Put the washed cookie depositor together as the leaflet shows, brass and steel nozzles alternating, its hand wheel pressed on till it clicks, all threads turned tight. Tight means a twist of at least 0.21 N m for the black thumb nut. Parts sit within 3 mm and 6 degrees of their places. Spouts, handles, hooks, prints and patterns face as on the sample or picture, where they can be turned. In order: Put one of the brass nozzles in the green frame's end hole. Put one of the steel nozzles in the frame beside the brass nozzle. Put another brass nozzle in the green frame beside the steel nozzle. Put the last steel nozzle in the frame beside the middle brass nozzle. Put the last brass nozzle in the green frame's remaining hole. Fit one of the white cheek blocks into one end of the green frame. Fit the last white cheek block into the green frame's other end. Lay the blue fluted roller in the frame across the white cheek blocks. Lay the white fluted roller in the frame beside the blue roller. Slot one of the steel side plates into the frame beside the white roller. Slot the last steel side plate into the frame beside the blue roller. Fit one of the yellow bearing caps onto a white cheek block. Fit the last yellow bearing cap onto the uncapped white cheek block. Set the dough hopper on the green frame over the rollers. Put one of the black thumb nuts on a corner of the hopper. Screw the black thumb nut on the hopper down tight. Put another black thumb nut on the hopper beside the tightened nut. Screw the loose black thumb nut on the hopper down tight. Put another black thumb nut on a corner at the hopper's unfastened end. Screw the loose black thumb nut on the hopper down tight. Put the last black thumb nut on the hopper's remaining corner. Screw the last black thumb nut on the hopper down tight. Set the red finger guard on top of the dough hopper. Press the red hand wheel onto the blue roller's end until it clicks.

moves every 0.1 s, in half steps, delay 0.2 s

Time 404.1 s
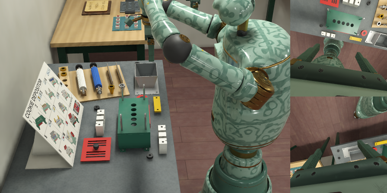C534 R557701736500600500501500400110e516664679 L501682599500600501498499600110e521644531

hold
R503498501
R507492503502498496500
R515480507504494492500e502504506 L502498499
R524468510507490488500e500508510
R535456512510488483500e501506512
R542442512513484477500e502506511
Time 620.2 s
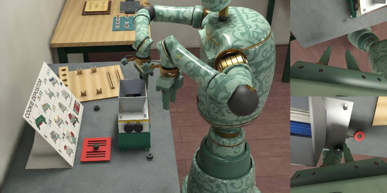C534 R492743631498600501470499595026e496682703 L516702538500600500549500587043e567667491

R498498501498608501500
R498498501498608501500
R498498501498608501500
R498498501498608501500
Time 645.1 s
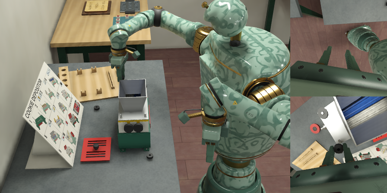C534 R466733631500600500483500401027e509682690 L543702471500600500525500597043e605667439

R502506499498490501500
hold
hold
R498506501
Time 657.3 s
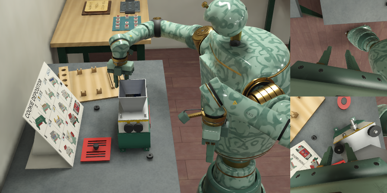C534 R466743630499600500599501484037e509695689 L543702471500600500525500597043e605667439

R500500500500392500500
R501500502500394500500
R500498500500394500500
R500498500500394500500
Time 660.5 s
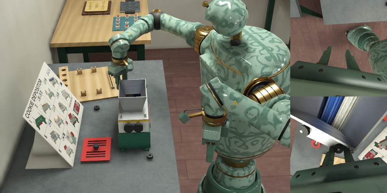C534 R466743630500600500422500437026e509686690 L543702471500600500525500597043e605666439

R501498502500606500500
R500498500500606500500
R500498500500608500500
R500498500500608500500e501502502
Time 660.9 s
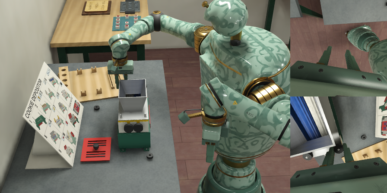C534 R466743630499600500400499503026e509688690 L543702471500600500525500597043e605667439

R500498500500606500500
R500498500500606500500
R500498500500608500500
R501498502500608500500
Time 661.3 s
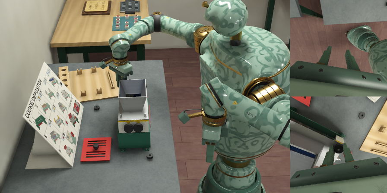C534 R467743630499600500441499580026e509689690 L543702471500600500525500597043e605667439

R499498503500606500500
R499498503500606500500
R499498503500608500500
R499498503500608500500
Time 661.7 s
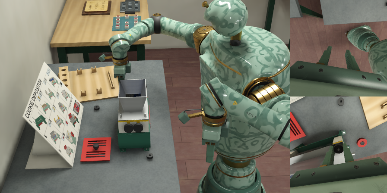C534 R467743630499600500517500599026e509691690 L543702471500600500525500597043e605667439

R499498503500606500500
R499498503500606500500e501504502
R499498503500608500500
R499498503500608500500
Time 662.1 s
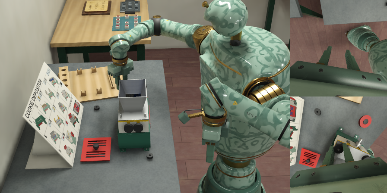C534 R467743630500600500583500556026e509693689 L543702471500600500525500597043e605667439

R499496503498608501500
R499496503501606502500
R499496503501606502500
R499496503501608502500
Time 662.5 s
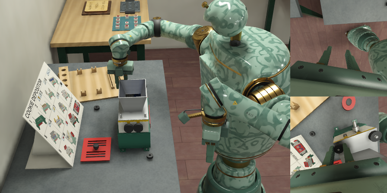C534 R467743630500600500598500479026e509695689 L543702471500600500525500597043e605667439

R499496503501600502500
R499496503501562502500
R499496503501522502500
hold
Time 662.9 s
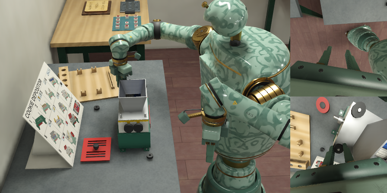C534 R466743630500600500558500419026e509698689 L543702471500600500525500597043e605667439

hold
R499496503501454502510
R499496503501410502500
R501498502500394500500
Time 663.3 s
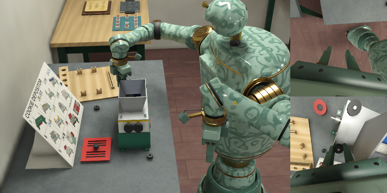C534 R466743630500600500558500418031e509698688 L543702471500600500525500597043e605667439

R503500501500392500500
R502500499500392500500
R502500499500394500500
R500500500500394500500
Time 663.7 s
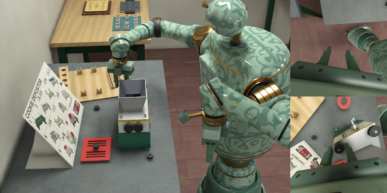C534 R466743630499600500599501484036e509696689 L543702471500600500525500597043e605667439

R500498500500394500500e499482503
R500498500500392500500
R503498501500392500500
R501500502500394500500
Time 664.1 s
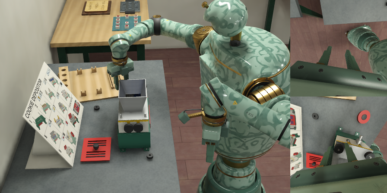C534 R466743630499600500580500560036e509693689 L543702471500600499525500597043e605667439

R500500500500394500500
R500498500500394500500
R502498499500394500500
R502500499498394501500
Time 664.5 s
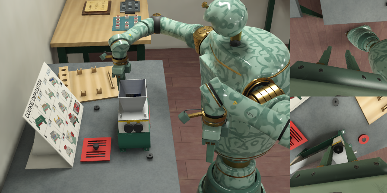C534 R466743630500600500512500599036e509691689 L543702471500600499525501597043e605667439

R500500500498394501500
R501498502500394500500
R501500502500392500500
R500500500500392500500
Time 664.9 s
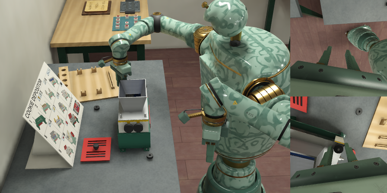C534 R466743630499600500446500584036e509689690 L543702471500600500525500597043e605667439

R502500499500394500500
R502498499500394500500
R500498500500394500500e501486502
R500498500500394500500
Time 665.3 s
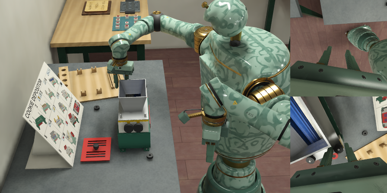C534 R467743630500600500400500509036e509688690 L543702471500600500525500597043e605667439

R500500500500392500500
R500500500500392500500
R500498500498394501500
R503500501500394500500
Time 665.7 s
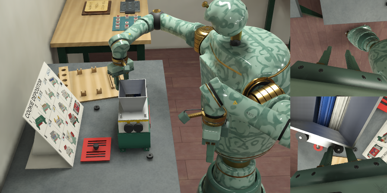C534 R466743630499600501425500434036e509686690 L543702471500600500525500597043e605667439

R503498501500400500500
R500498500500438500500
R500500500500478500500
hold
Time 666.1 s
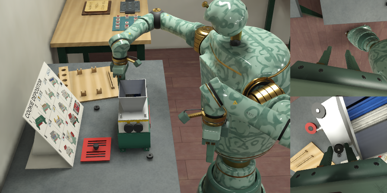C534 R467743630499600500489500401036e509685690 L543702471500600500525500597043e605667439

hold
R500498500500546500480
R500498500500590500500
R500498500500606500500
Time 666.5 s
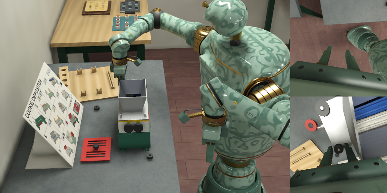C534 R466743630499600500489500401031e509685690 L543702471500600500525500597043e605667439

R500498500500608500500
R501498502500608500500
R501498502500608500500e500500500
R501498502500606500500
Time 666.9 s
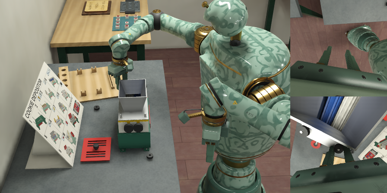C534 R466743630499600500421499438026e509686690 L543702471500600500525500597043e605667439

R501498502500606500500
R501498502500608500500
R501498502500608500500
R501498502500606500500
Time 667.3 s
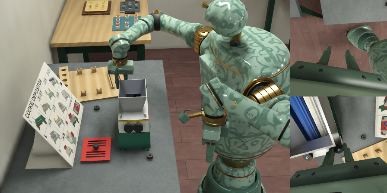C534 R466743630499600500401499514026e509687690 L543702471500600500525500597043e605667439

R501498502500606500500
R501498502500608500500
R501498502500608500500
R501498502500608500500
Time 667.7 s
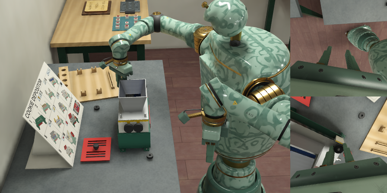C534 R466743630499600501441499581026e509689690 L543702471500600500525500597043e605667439

R501498502500608500500
R501498502498606501500
R501498502498606501500
R501496502500608500500e500502500
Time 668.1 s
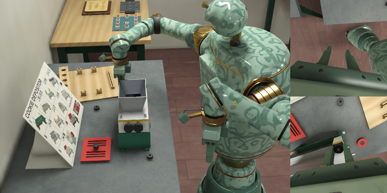C534 R466743630499600501518499598026e509691689 L543702471500600500525500597043e605667439

R501496502500608500500
R501496502498608501500
R501496502498606501500
R501496502498606501500
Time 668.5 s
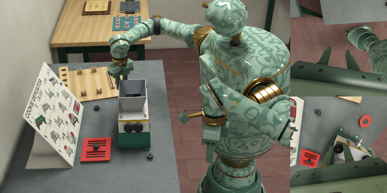C534 R466743630499600501583500555026e509693689 L543702471500600500525500597043e605667439

R499496503498608501500
R499496503500608500500
R499496503500608500500
R499496503501608502500
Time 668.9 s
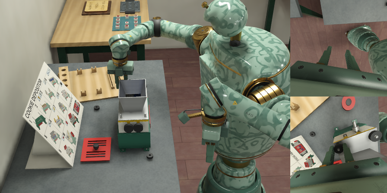C534 R467743630500600500598500478026e509695689 L543702471500600500525500597043e605667439

R499496503501600502500
R499496503501562502500
R499496503501522502500
hold
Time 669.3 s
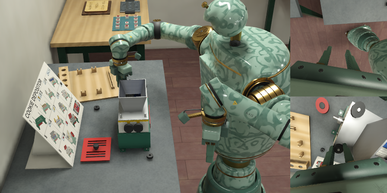C534 R467743630500600500557500418026e509698689 L543702471500600500525500597043e605667439

hold
R499496503501454502510
R499496503501410502500
R501496502500392500500
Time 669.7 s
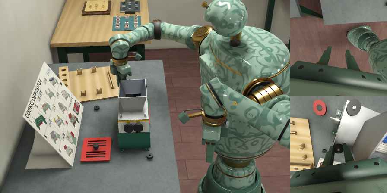C534 R467743630500600500557500418026e509698689 L543702471500600500525500597043e605667439

R500500500500392500500
R502500499500392500500
R502500499500392500500
R502498499500394500500e499482503
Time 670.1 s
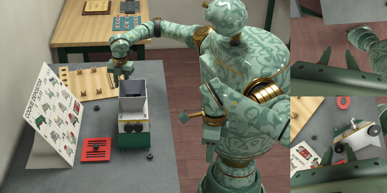C534 R466743630500600500598500483036e509696689 L543702471500600500525500597043e605667439

R500498500501394502500
R500498500500392500500
R501500502500392500500
R501500502500394500500
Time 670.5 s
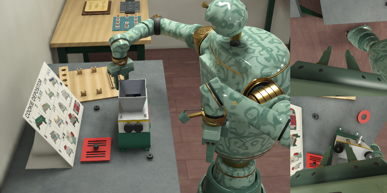C534 R466743630499600500581500559036e509693689 L543702471500600500525500597043e605667439

R502500499500394500500
R500498500500394500500
R500498500500394500500
R500498500500394500500
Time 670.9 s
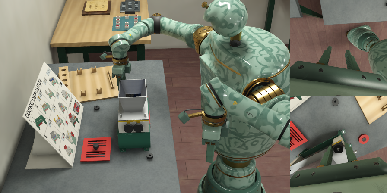C534 R466743630499600500513500599036e509691689 L543702471500600500525500597043e605667439

R502500499500392500500
R500500500498392501500
R501500502500394500500
R501498502500394500500
